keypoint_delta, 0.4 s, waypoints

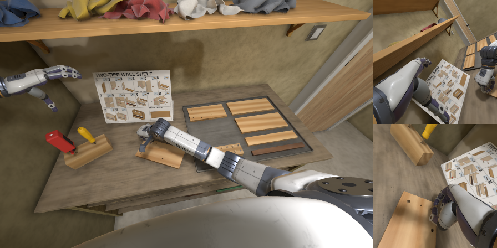R -220 638 380, -8 99 7, -86 -10 50, 0, tips 17 35 106, 19 54 108, 6 45 65, -10 42 58, -22 42 52. L -428 316 387, 40 84 36, -63 54 -57, 96, tips 15 31 112, 21 -124 112, 4 -124 113, -13 -125 109, -29 -121 88. Base. Head -14 52. Camera 663, 0 79 62, 100 0 0

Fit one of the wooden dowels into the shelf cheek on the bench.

R500502500505501498497500503t500495500i499505500m500500500r500500500l500500500 L500500500t500500500m500499499l500500500 B500500500 E501500
